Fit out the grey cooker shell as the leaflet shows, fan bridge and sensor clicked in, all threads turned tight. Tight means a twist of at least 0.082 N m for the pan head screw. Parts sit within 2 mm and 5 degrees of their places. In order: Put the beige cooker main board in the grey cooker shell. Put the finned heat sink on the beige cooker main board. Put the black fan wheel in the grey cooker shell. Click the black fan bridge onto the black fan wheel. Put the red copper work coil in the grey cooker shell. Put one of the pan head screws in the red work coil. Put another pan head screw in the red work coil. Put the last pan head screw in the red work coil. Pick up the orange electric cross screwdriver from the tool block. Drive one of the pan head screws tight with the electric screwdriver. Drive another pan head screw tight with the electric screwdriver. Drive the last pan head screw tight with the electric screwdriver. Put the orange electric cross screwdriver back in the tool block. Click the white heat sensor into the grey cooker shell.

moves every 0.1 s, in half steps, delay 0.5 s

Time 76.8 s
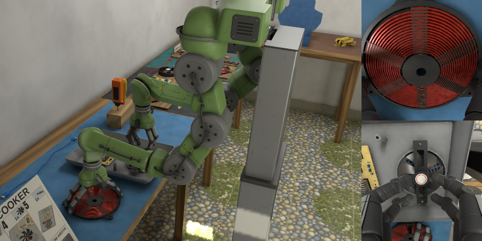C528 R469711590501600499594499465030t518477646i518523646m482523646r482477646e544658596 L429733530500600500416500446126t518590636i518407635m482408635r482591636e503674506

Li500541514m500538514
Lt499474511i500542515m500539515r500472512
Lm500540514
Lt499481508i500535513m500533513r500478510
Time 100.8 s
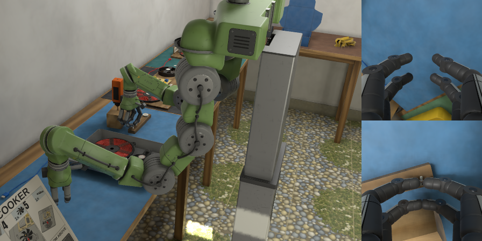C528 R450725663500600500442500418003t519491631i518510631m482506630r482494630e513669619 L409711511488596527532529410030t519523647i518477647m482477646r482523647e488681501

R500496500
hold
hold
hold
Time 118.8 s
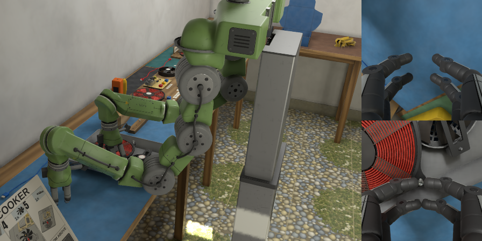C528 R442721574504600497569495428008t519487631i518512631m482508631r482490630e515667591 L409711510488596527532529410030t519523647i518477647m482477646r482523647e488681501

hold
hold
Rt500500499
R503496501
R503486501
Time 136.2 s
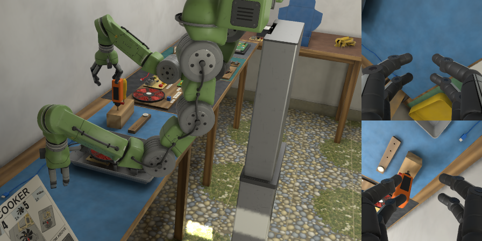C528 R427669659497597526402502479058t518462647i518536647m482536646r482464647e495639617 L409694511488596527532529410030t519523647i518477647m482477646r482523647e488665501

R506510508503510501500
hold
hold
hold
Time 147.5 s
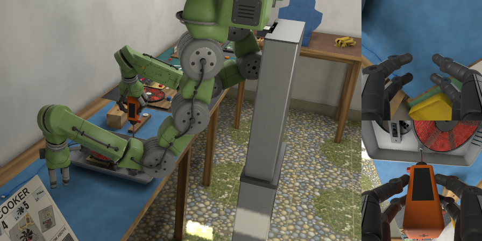C528 R458682615506594534403499523034t519476645i518526646m482526646r482475645e529644596 L409694510488596527532529410030t519523647i518477647m482477646r482523647e487665501

hold
R503508501
hold
hold
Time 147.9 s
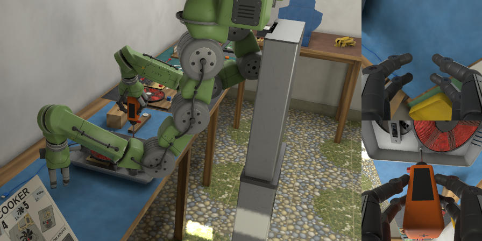C528 R458682615506594534403499523034t519476645i518526646m482526646r482475645e529644596 L410694510488596527532529410030t519523647i518477647m482477646r482523647e487665501

hold
hold
R503508501
Ri501446461m501446462r501552466
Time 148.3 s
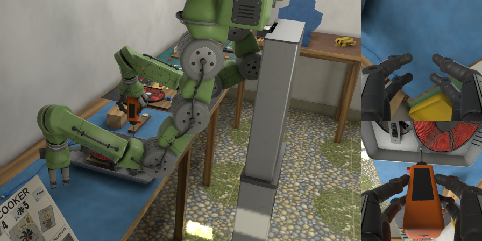C528 R458683615506594534403499523034t519476645i518526646m482526645r482475645e529644596 L410694510488596527532529410030t519523647i518477647m482477646r482523647e487665501

Ri501446462m501446463r501552467
hold
R505508502
hold
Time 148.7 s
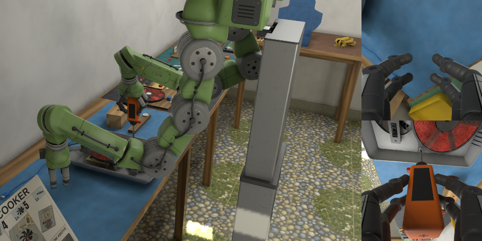C528 R458683615506594534402499522034t518475645i518526646m482526645r482475645e529644596 L409694510488596527532529410030t519523647i518477647m482477646r482523647e487665501

hold
hold
hold
hold
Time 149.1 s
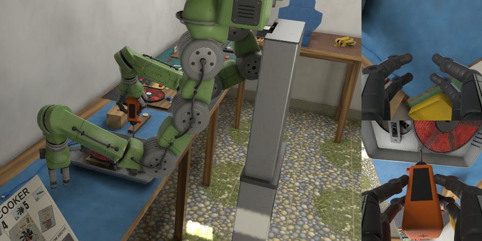C528 R458683615506594534402499521034t518475645i518525645m482526645r482476645e529644596 L409694510488596527532529410030t519523647i518477647m482477646r482523647e487665501

R503508501500494500500
R505506502500484500500
R505502502498488501500
R504496503
R503486501
R502476499
R502480499
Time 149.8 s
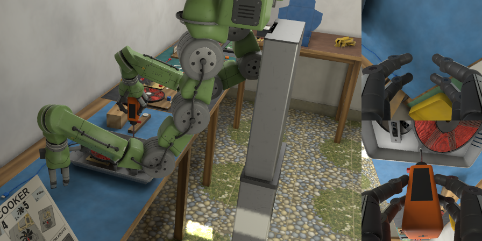C528 R458683615505594534401499517034t518475645i518526645m482526645r482475645e530645596 L410694510488596527532529410030t519523647i518477647m482477646r482523647e487665501

hold
hold
hold
R500476500
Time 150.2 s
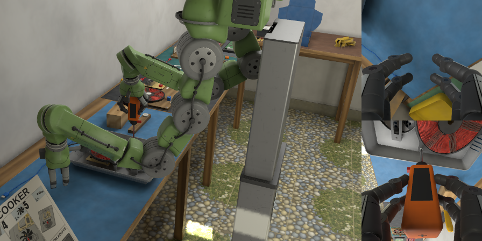C528 R459681615504594534401499513034t519475645i518526645m482526645r482475646e531644596 L409695511488596527532529410030t519523647i518477647m482477646r482523647e487665501

R490458498
R460464494
R427480491e426478496
R401490489i501447463m501447463r501552466e406476493
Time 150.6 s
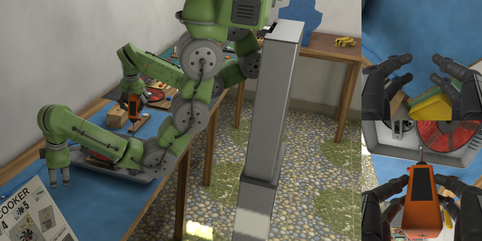C528 R459680615503594534401499513034t519475645i518526645m482526645r482475646e530643596 L409694510488596527532529410030t519523647i518477647m482477646r482523647e487665501

R390494488e397472493
R389496486501500502500e396472492
R393494486
R406494489
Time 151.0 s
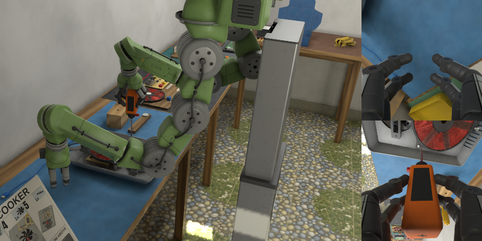C528 R453674614504594534401499513034t519475645i518526645m482525645r482475646e521638595 L410694511488596527532529410030t519523647i518477647m482477646r482523647e487665501

R423496491
R454510495
R482520496
R497516499
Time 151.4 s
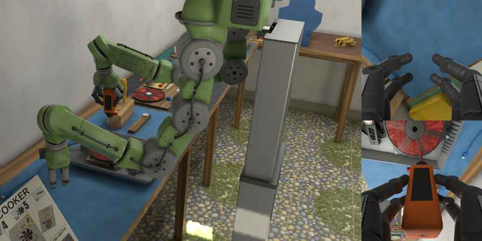C528 R429674612505594534401500514034t519475645i518526645m482526645r482475646e499632594 L409695511488596527532529410030t519523647i518477647m482477646r482523647e487666501

hold
hold
hold
R502508499501500497500
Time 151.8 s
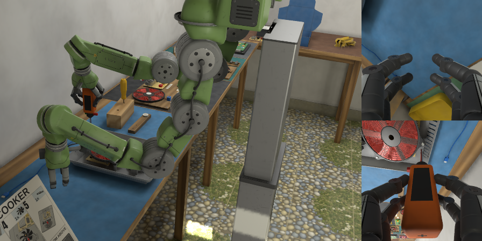C528 R415675610505594535401500514034t519475645i518526645m482525645r482475646e488630593 L409695510488596527532529410030t519523647i518477647m482477646r482523647e487666501

R504518498
R504512498
R503500501500498500500
hold
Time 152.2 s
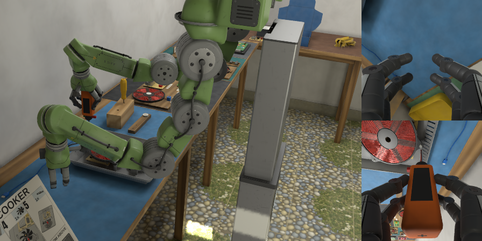C528 R414677610504594534401499514034t519475645i518526645m482525645r482475646e489631593 L409694510488596527532529410030t519523647i518477647m482477646r482523647e487666501

R504496503500500500500
R503498501
R503502501t499538480i501447463m501447463r501552466
R503506501500502500500i501447463m501447463r501552466
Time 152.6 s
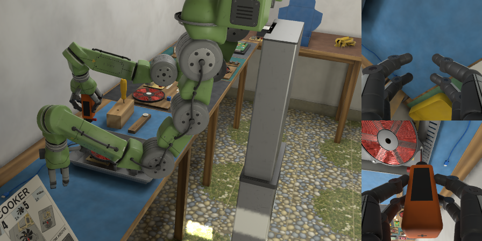C528 R414680609505594535401500514034t519475645i518526645m482525645r482475646e488632593 L409695510488596527532529410030t519523647i518477647m482477646r482523647e487666501

R503504501i501447463m501447463r501552466
R504500500
hold
hold
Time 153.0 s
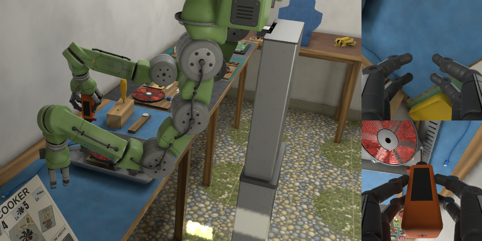C528 R414680610505594535401501513034t519475645i518526645m482525645r482475646e488632593 L409694510488596527532529410030t519523647i518477647m482477646r482523647e487666501

R504502503
R504504503
R503506501
R503508501
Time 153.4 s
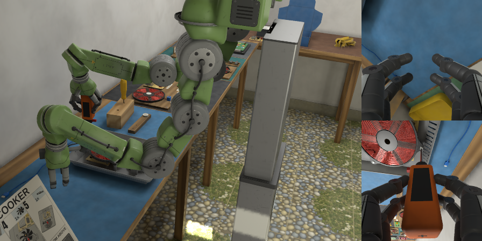C528 R414681610506594535401501514034t518475645i518525645m482526645r482475646e488632593 L409695510488596527532529410030t519523647i518477647m482477646r482523647e487666501

R505510502
hold
hold
hold
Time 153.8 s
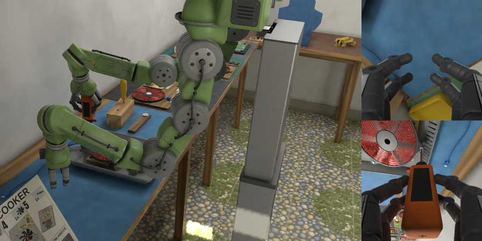C528 R414681610505594535401500514034t518475645i518525645m482526645r482475646e488632593 L410694510488596527532529410030t519523647i518477647m482477646r482523647e487666501

R504510503
hold
hold
hold
